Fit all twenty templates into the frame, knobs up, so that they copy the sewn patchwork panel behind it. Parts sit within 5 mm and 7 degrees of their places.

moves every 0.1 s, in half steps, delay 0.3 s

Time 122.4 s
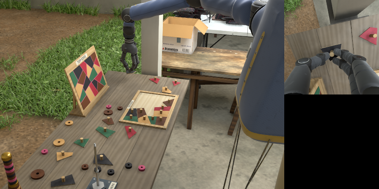C528 R482717745499600501581502441008t500483676i515515678m485513678e578591706

R547500413497578501500
R547500411498578499500e537506509
R546498409496580498500e532502507
R546498411496580498500
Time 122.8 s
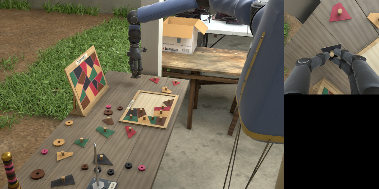C528 R490717727499600501538502407008t500483676i515515678m485513678e591592710

R546498411498580499500
R548502410498578499500
R546500411498578499500
R547500411496580498500
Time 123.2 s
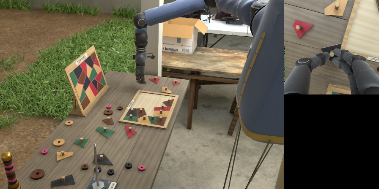C528 R500716709499600502481501402008t500483676i515515678m485513678e601593713

R545498413498578499500e514502502
R545498413498576499500e514502502
R542496414498576499500e508500501
R544498414498578499500
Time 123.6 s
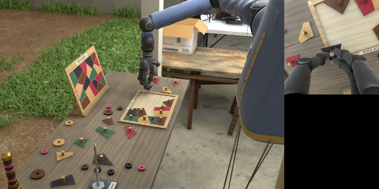C528 R509717691500600502431501428008t500483676i515515678m485513678e607594713

R543498416498576499500
R544502421498572499500
R537508431498564499500
R525520450498544499500
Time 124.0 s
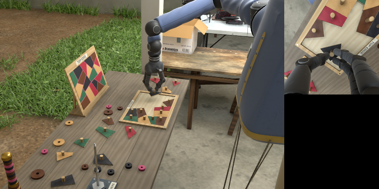C528 R518717673500600501403501475008t500483676i515515678m485513678e609594714

R514528471498524499500
R507528488498510499500
R504520495500504500500
R502508496
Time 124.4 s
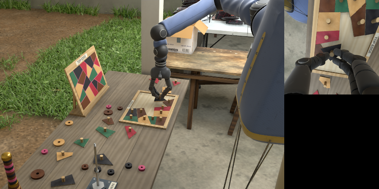C528 R526719660500600501402500519008t500483676i515515678m485513678e609597713

R502500496
hold
hold
hold
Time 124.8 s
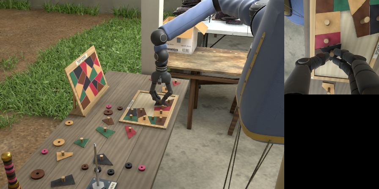C528 R526724658501600500403501524008t500483676i515515678m485513678e608598713

hold
R500498500
hold
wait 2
R500500500500498500500
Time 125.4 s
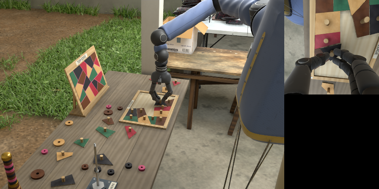C528 R526724659501600500403501523008t500483676i515515678m485513678e608598713

R499504502500496500500
R500508500500496500500
R501510498
R503506497
R506502496
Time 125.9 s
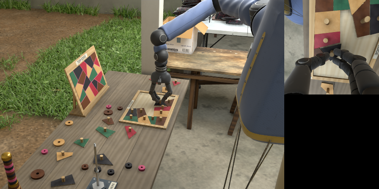C528 R526725659501600500402501522008t500483676i515515678m485513678e608599713

R509500495
hold
R504500495
R503500497i500499500
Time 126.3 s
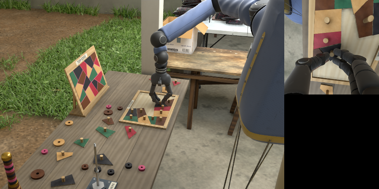C528 R526727659501600500402501521008t500483676i515515678m485513678e607599713

hold
R501500498t500499500i500501500m500501500
Rt500497500i500502500m500503500
Rt500496500i500504500m500504500
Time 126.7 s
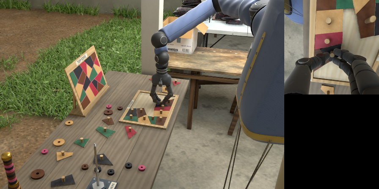C528 R527728658501600500402501521008t500484676i515515678m485513678e608600713

Rt500496500i500505500m500505500
Rm500504500
Ri500502500
hold
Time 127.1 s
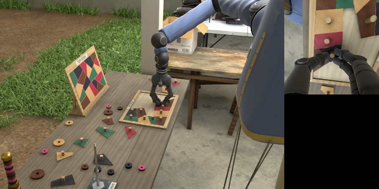C528 R527728659501600500402501521012t500481676i515517678m485516678e608600713

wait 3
R501488498
R501476498
R502464496e507482503
R499456493
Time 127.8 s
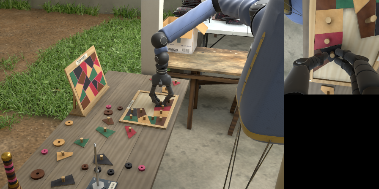C528 R527728659501600500402501521018t500479676i515520678m485519678e608600713

R486454486500498500500
R473460476500494500500
R448474459500490500500
R427486442501488498500
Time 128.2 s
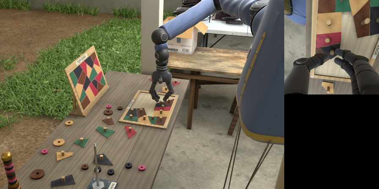C528 R527722658500600500402500521018t500479676i515520678m485519678e609597713

R411494428501486498500
R402496423500484500500
R400496422502482501500e377516458
R401494420502482501500e377512451
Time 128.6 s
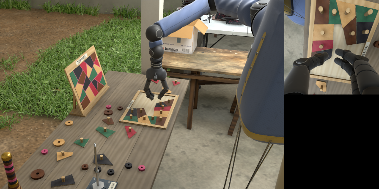C528 R517716651501600500401501515019t500479676i515520678m485519678e596598711

R399494419502484501500e381512447
R399496419499484502500e389512443
R401496420499482502500e396506442
R402494423499482502500
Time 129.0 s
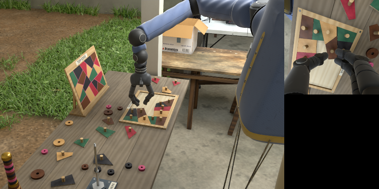C528 R496716635501600500400501503019t500479676i515520678m485519678e570601702

R402494423501484503500e396482431
R404496423501484503500e390446422
R401494425502484501500e389424413
R401492425502484501500e399450409
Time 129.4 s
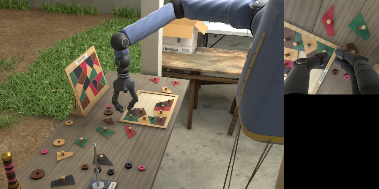C528 R474716618501600500400501490019t500479676i515520678m485519678e547602689

R400494422501484503500e411482407
R400494422499484502500e420498406
R404498423499484502500e425504404
R407498427499484502500
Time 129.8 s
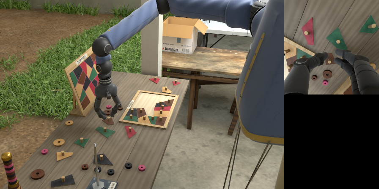C528 R453716602502600501402502479019t500479676i515520678m485519678e524591671

R420494437501486503500
R441496450501490503500
R465496468501494503500
R483496484499496502500
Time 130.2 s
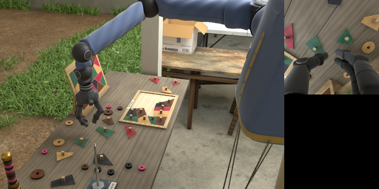C528 R433716587502600500405502468019t500479676i515520678m485519678e508590651

hold
hold
R502498496
hold
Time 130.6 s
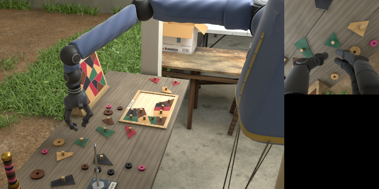C528 R423716579502600501407502462019t500479676i515520678m485519678e502591641

hold
hold
hold
hold
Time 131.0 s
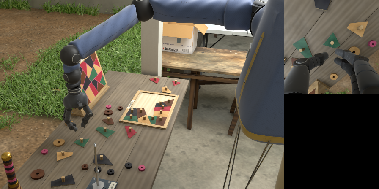C528 R423716579501600500407501462019t500479676i515520678m485519678e502591640

R503496499
hold
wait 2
R506508490
R510520480
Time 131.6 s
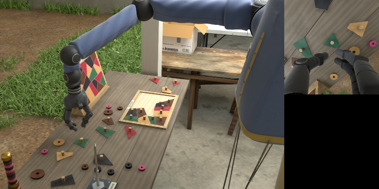C528 R423716579501600500407501462019t500479676i515520678m485519678e502591641

R513536473
R511544472501502503500
R509544478e492528482
R508536486t500504500i500496500m500497500
R503522493500500500500t500505500i500495500m500496500
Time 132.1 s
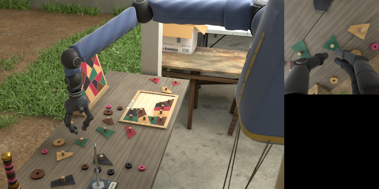C528 R425721576501600500407501462019t500479676i515520678m485519678e501594639

R503512497i500495500
Rt500501500i500499500m500501500
Rt500502499i500498499m500499500
hold
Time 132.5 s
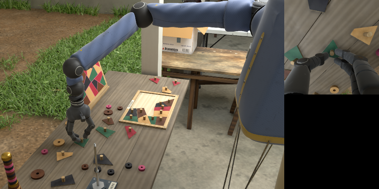C528 R426729573501600501407501463013t500482676i515517678m485517678e500598637

hold
R502486496t500501500
R502476496
R503460499500498500500
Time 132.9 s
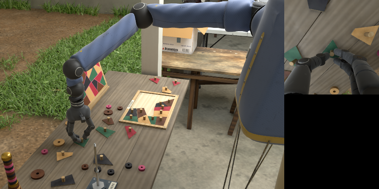C528 R426730573501600501407501463009t500484676i515515678m485516678e500599636

R507452503500496500500
R520450515500484500500
R537460531500470500500
R561472551501452498500e532464559
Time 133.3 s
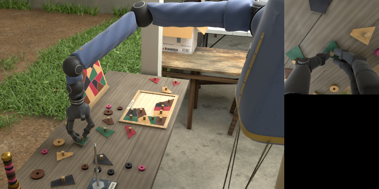C528 R426726573501600501407501463009t500484676i515515678m485515678e501596637

R580486568501436498500e545464575
R593494579501424498500e555466586
R598500586499418497500e567472590
R598496586499416497500e573470591
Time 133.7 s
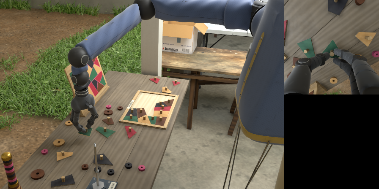C528 R433718580500600501417500444009t500484676i515515678m485515678e506589647

R601498585501414498500e574474583
R600498587501414498500e579476580
R601498585501416498500e584478578
R600498587501416498500e590480576
